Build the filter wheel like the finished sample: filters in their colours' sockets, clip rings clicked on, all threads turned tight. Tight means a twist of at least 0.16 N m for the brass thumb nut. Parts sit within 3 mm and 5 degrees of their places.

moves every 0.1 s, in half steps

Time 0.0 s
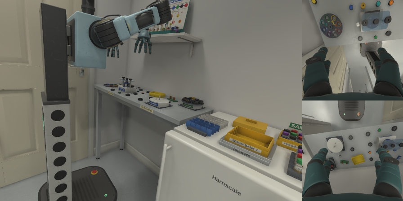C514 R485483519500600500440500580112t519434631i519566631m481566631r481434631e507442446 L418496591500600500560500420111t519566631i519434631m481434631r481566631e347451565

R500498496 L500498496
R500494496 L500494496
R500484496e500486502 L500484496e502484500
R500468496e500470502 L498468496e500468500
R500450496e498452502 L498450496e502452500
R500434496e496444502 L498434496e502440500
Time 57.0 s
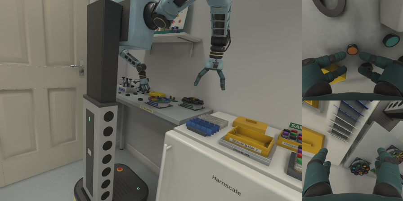C514 R578519440504599517404499528112t519434631i519566631m481566631r481434631e535432375 L497567578524597510461500592023t519520609i519480609m481480609r481520609e420472586

L498510496
L498510496
hold
hold
hold
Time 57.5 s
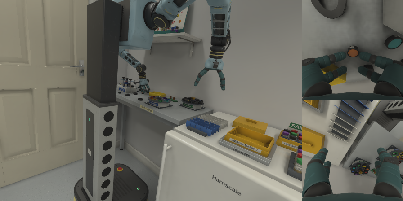C514 R578519440504599517404499528112t519434631i519566631m481566631r481434631e535432375 L497568577524597510461500592023t519520609i519480609m481480609r481520609e421473586

L498500500
hold
Lt500494500i500506500m500505500r500495500
Lt500490500i500510500
Lt500495500i500505500m500505500r500495500
Lt500499500i500499500m500505500r500495500
Lt500501499i500499499m500505500r500495500
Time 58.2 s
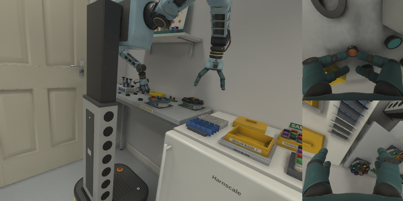C514 R578519440504599517404499528112t519434631i519566631m481566631r481434631e535432375 L497568577524597510461500592014t519514609i519484609m481486609r481513609e421473586

Lt500498499i500503498m500502499r500499499
Lt500495497i500508496m500505496r500495496
Lt500492495i500512493m500508493r500492493
L498500498t500491494i500514491m500509493r500491493
L498492496m500506496r500494496
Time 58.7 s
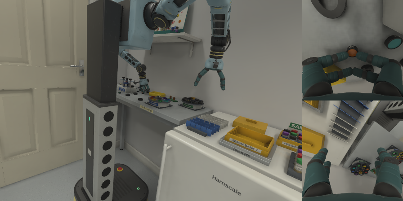C514 R578519440504599517404499528112t519434631i519566631m481566631r481434631e535432375 L497568577524597510461500592013t519514609i519485609m481494604r481506604e421473586

L499482490
L504468472t500492496i500512493m500501500r500499500e502488506
L510456451t500494497i500509495m500498502r500502502
L516448420t500495498i500508495m500497502r500503502
L521444392
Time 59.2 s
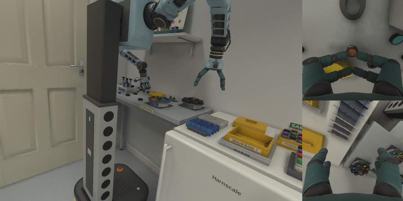C514 R578519440504599517404499528112t519434631i519566631m481566631r481434631e535432375 L498562569524597510461500592013t519514609i519484610m481492606r481508606e421472586

L526444373i500509494m500499500r500501500
L529448363t500495496i500510493m500501499r500499499
L531454359t500494495i500511492m500503498r500497498
L530462355t500493495i500512492
L532468353t500493496
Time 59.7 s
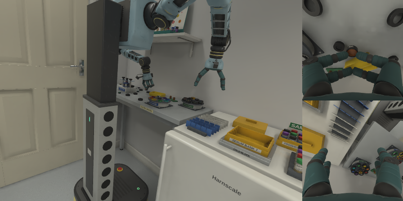C514 R578519440504599517404499528112t519434631i519566631m481566631r481434631e535432375 L504553543524597511461500592013t519514609i519484610m481493605r481507605e432477584

L532474353e605550453
L532482351e608552441
L530490353e607552429
L529502361e596550422
L526512373
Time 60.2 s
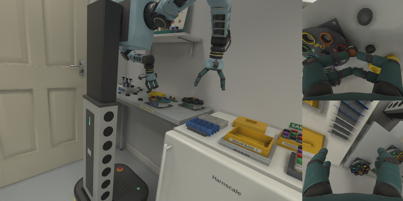C514 R578519440504599517404499528112t519434631i519566631m481566631r481434631e535432375 L510550515524597511460499592013t519514609i519484610m481493605r481507605e452488573

L522520396
L515526418t500493495i500513491m500502499r500498499
L510526447t500492495i500514490m500503498r500497498
L504524470t500491494i500515489m500504497
L501516486r500497498
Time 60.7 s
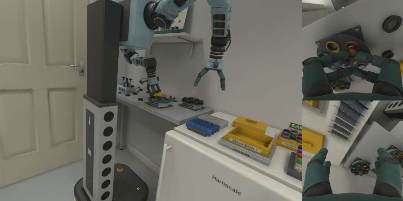C514 R578519439504599517404499528112t519434631i519566631m481566631r481434631e535432375 L513555502524597511460500592013t519514609i519484610m481494604r481506604e461494561

Lm500503498
Lt500493495i500513491m500501499r500498499
Lt500495497i500510493m500498501r500502501
Lt500496498i500509494m500497502r500503502
hold
Lr500501501
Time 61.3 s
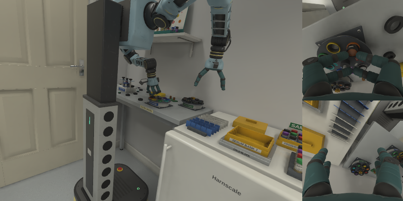C514 R578519440504599517404499528112t519434631i519566631m481566631r481434631e535432375 L513556501524597510461500592013t519514610i519485610m481492606r481508606e461494561

hold
hold
L496502502
L496504504
L496506504
L496510502
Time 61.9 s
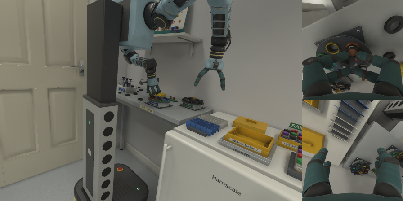C514 R578519440504599517404499528112t519434631i519566631m481566631r481434631e535432375 L513556502524597510461500592013t519514610i519485610m481491606r481509606e460494561

L498512502
L498512502
L498512502
L498512502t500494496i500509494m500501499r500499499
Lt500493496i500510494m500502499r500498499
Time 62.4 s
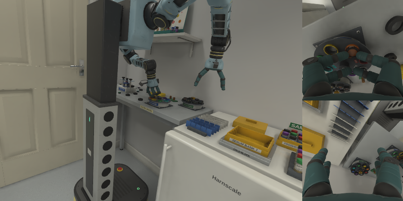C514 R578519439504598517404499528112t519434631i519566631m481566631r481434631e536432375 L513558502524597510461500592013t519514609i519485609m481491606r481509606e460494561

Lt500493496i500511493m500503498r500497498
L498506500t500492495i500513491m500504497r500496497
L498502500i500514491m500504497r500496497
Lt500491494i500514490
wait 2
L498500500t500495498i500508496m500502499r500498499
L496496502t500501500i500501500m500499500r500501500
L493486515t500502500i500498500m500498500r500502500
L490474531t500505500i500495500m500496500r500504500
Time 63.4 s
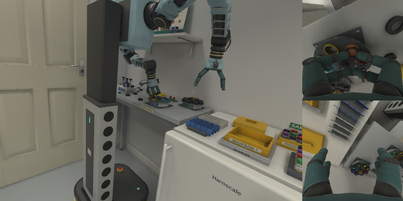C514 R578519440504599517404499528112t519434631i519566631m481566631r481434631e535432375 L513558502524597510461500592014t519515609i519484609m481493605r481507605e460494561

L483464560t500506500i500493500m500491502r500509502
L475458586t500504500i500496500m500490503r500510503
L469456613i500499500m500491503r500509503
L466456629500500502500m500494503r500506503
L465460637
